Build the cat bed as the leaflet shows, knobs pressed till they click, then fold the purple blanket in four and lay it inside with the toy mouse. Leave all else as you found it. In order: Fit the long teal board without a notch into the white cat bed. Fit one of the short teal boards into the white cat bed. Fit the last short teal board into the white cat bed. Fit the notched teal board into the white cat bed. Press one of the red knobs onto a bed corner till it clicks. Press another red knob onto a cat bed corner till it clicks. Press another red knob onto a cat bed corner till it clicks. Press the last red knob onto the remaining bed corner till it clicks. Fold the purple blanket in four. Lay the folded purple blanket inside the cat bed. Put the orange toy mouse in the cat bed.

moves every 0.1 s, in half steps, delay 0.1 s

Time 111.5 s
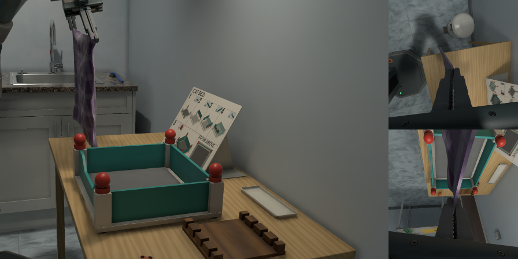C515 R420527626539575447591479537003e397445583 L370524748519598508591479537004e296482797

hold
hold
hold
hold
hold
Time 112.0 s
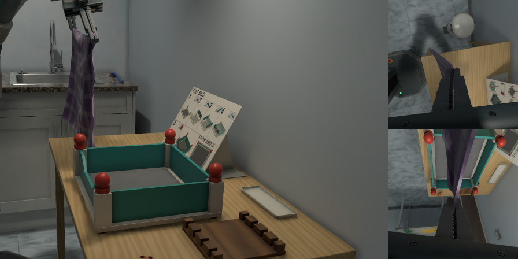C515 R420527626539575447591479537003e397445583 L370524748519598508591479537004e296482797

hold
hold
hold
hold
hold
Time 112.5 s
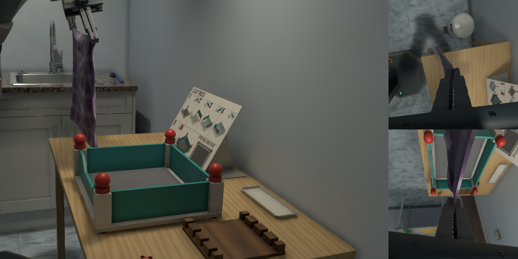C515 R420527626539575447591479537003e397445583 L370524748519598508591479537004e296482797

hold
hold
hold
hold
R533524510 L532522508
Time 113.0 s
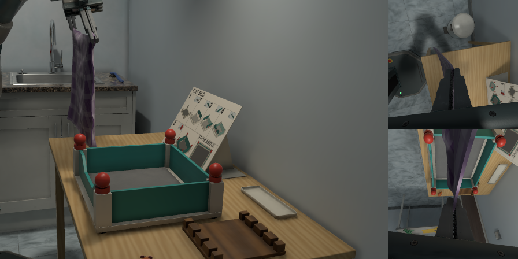C515 R420527626539575447591479537003e397445583 L370524748519598508591479537004e296482797

R565548523500500497500 L565546523500500497500
R594570534502500496500e565546549 L594568534502500496500
R606578540e566552550 L606578540
R606580540504500495500e565556551 L604580541504502495500
R601582536502500493500e565560551 L599580537
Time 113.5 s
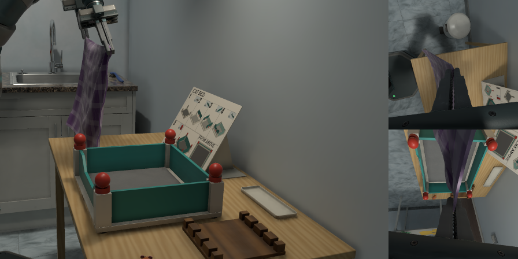C515 R434538632539575447591479537003e406451589 L384535754520598508590479537004e304486798

R598582536e565564551 L596582537
R598586536e563568553 L598586536502500496500
R598590536e560572552 L598590536
R598592536e557576552 L598590536
R596592537e563592543 L596590537
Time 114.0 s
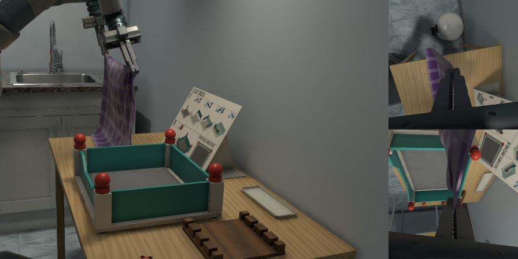C515 R454555640541574447590477536003e418464600 L404553762521597509590477537004e316493799

R595592535e568606536 L595590535
R594592534e561606537 L595590535
R597592534e558612536 L595592535
R595592535e552616535 L595592535
R595592535 L595592535
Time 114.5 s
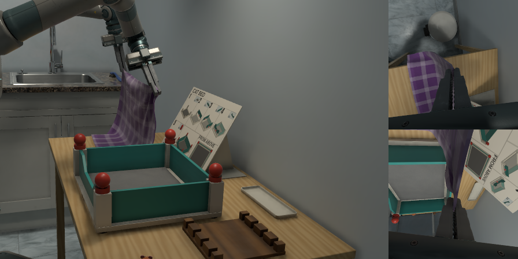C515 R473574648541574447590477536003e430483608 L423571770521597509590477537004e329501798

R595592535 L595590535
R591588533e530616543 L591586533e577548472
R565562523e522592529 L565560523
R537534512 L536532510
R514510502
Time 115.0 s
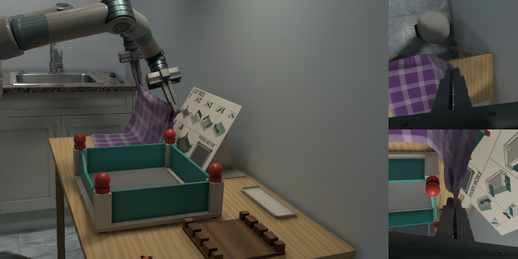C515 R490591655541574447590477536003e437504616 L441588777521597509590477537004e344510794

hold
L499496498
hold
hold
hold
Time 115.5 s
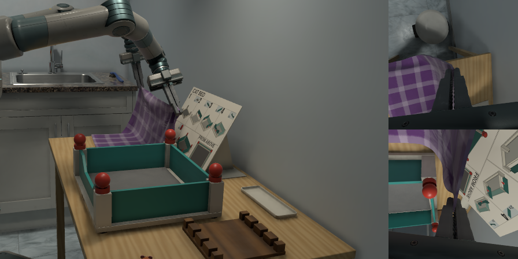C515 R491592655541574447590476537003e438507616 L441589777522597509590476537004e345510793

R499498498 L499496498
R499498498 L500496497
hold
hold
hold
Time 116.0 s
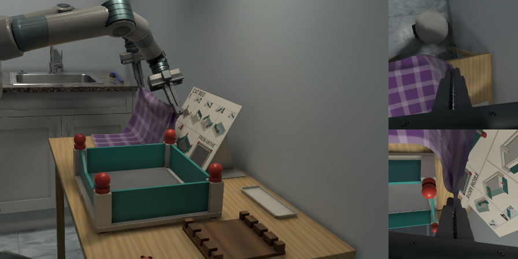C515 R492592655541574447590476537003e438507617 L442589778522597509590476537004e345510793

L499498498
hold
hold
hold
hold
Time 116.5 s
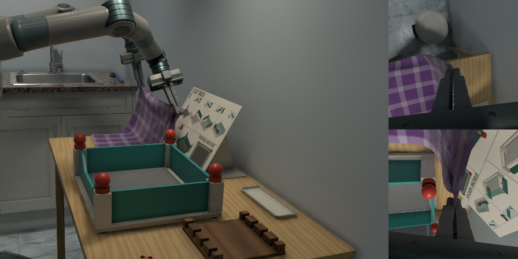C515 R492592655541574447590476537003e438507617 L442589778522597509590476537004e345511793

hold
hold
hold
hold
hold
